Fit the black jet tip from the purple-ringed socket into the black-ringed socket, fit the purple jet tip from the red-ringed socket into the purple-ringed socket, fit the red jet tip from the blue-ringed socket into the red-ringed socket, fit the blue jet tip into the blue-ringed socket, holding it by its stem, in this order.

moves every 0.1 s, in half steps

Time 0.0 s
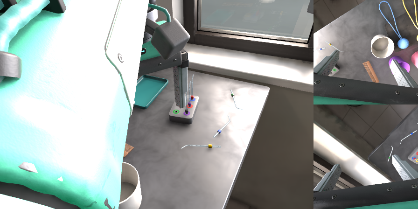C538 R595547382500600500406500465110e688505381 L494561321501600500406501465110e493524229

R504498498 L502498498
R504496498
R502490498e496494500 Le500492504
R502482500e496486500 L504498500e500486502
R504474500e496478500 Le500480500
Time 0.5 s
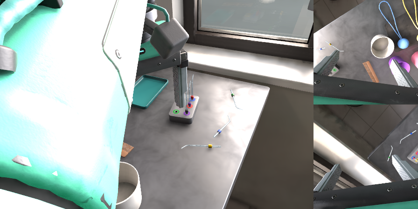C538 R595545382500600500406500465110e687503381 L494561321501600500406501465110e493523229

R504470498e496472500 L504500498e500476500
R504464498e496466500 Le500472500
R502460498e496466500 Le500470500
R502458498e496464500 Le500470500
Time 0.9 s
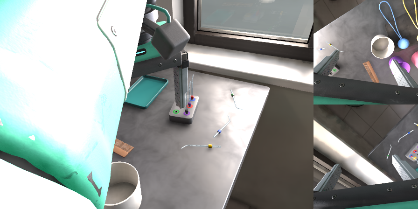C538 R595538382500600500406500465110e688495381 L494561321501600500406501465110e493518228

R504460498e496464500 L502498498e498468500
R504462498e496464500 Le500466500
R504468500e496470500 Le500470502
R502472500e496476500 Le498476504
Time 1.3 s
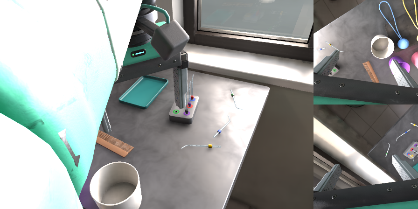C538 R595530382500600500406500465110e688488381 L494561321501600500406501465110e493511228

R502478498e496482500 L502496498e498482504
R504486498 Le500486502
R504494498
hold
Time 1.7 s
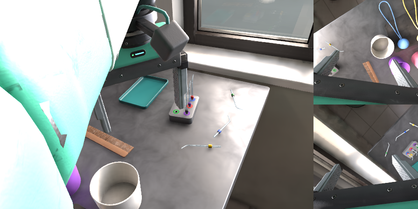C538 R595528382500600500406500465110e688485381 L494561321501600500406501465110e493509227

hold
hold
L509504514504504500460
L515514531510508500460
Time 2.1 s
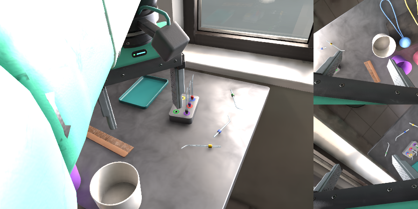C538 R595527382500600500406500465110e688485381 L495562323501600502406502466087e493508228

L524528553516514501460e495498528
L529538571522518501460e493502538
L533542581524520501460e494498546
L533542583526520503460e496494548
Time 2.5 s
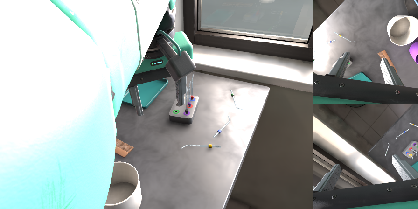C538 R595527382500600500406500465110e688484382 L501571338502599517402505479056e492508235

L533542583526520503460e498492554
L533542585526520503472
L535544585526520505500
L533542583526520505500
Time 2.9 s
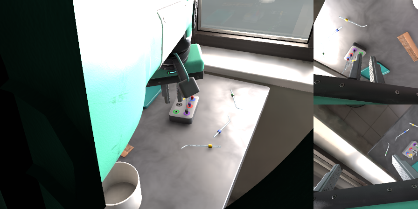C538 R595527382500600500406500465110e688485381 L507581357503594534400505495017e491507247

L533542583528520507500
L531540579526518507500
L526530561520514505500
L520518541514510503500
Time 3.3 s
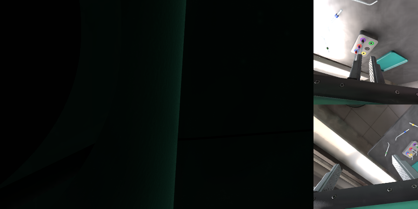C538 R595527382500600500406500465110e688485381 L513589372504588548400501507017e492510258

L511506520508504504500
L504500504e503498514
Le502492510
hold
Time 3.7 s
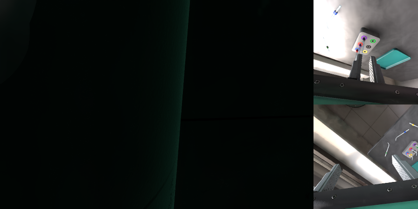C538 R595527382500600500406500465110e688485381 L513590373503586550400499508017e492509261

hold
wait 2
L504496498
hold
L504494498
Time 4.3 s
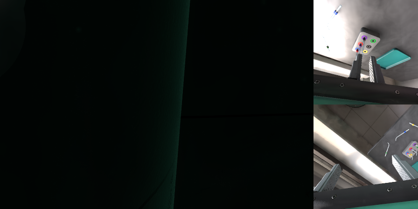C538 R595527382500600500406500465110e688485381 L514590373503586550400499508017e492509261

hold
hold
hold
L506506504500500498500
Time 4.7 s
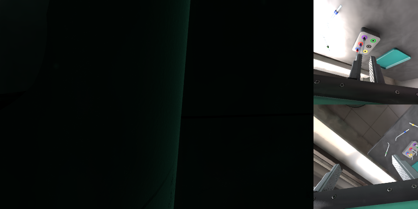C538 R595527382500600500406500465110e687485381 L514590373504586550400499508017e492509260

L512518512
L513534522500500498500
L513546528
L509548528
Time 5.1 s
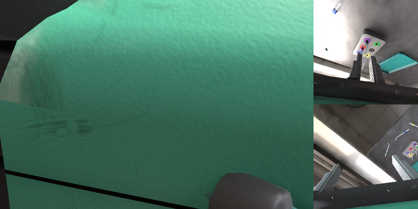C538 R595527382500600500406500465110e688485381 L516598379505587550400501508017e493512267

L507542522500500500500
L504528512
L504514506
hold
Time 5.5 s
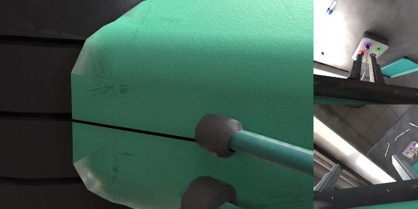C538 R595527382500600500406500465110e687485381 L516604381505587550400501508017e494515272

L502498500500500500500
L502498500500500500483
hold
hold
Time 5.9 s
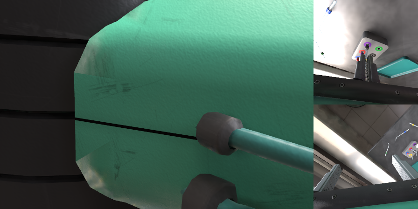C538 R595527382500600500406500465110e688485381 L516604382505587550400501508004e494515273

hold
L504496498
hold
hold
hold
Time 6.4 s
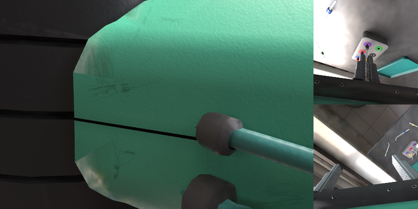C538 R595527382500600500406500465110e688485381 L516604382505587550400501508004e494515273

L502488498
L502480498
L502472498e502486504
L502468500
